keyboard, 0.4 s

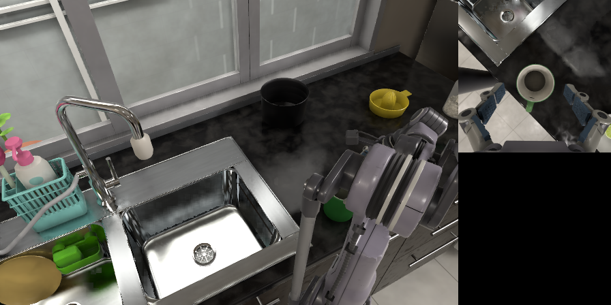R 249 642 505, -40 91 14, 33 -1 94, 106. Camera 1616, -4 71 70, 100 6 0

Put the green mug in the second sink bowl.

> a6 f39 w5
